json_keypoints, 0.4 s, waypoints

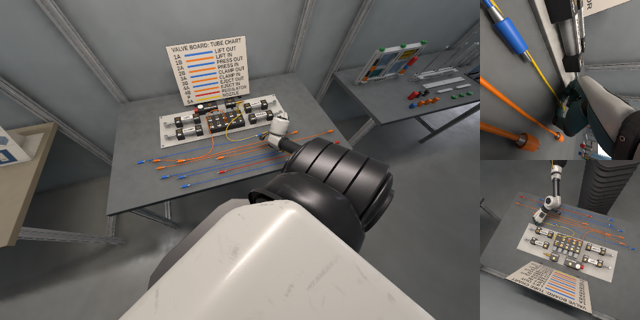R 290 -657 0, -31 -53 -79, 87 -50 0, 2, tips 17 34 106, 18 59 107, 7 43 70, -10 40 62, -21 40 56. Base. Head -45 60. Camera 38 -53 695, 35 -35 -87, -71 -71 0
{"arm": {"points": [327.1, -592.6, 94.7, 280.4, -651.1, 0.3, 299.8, -662.4, 0.3], "thumb": [17.2, 33.6, 105.7], "index": [18.3, 58.8, 106.9], "middle": [6.6, 43.3, 70.1], "ring": [-9.9, 40.2, 62.2], "little": [-21.2, 39.5, 55.7]}, "base": [0.0, 0.0, 0.000], "head": [-0.784, 1.047]}

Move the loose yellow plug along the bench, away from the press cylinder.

{"arm": {"points": [321.4, -606.4, 103.1, 275.7, -665.5, 8.7, 293.0, -675.5, 8.7], "thumb": [18.3, 40.6, 102.9], "index": [19.3, 51.8, 104.0], "middle": [6.6, 43.3, 66.1], "ring": [-9.9, 41.1, 57.7], "little": [-20.5, 40.8, 52.3]}, "base": [-0.3, -0.6, 0.000]}
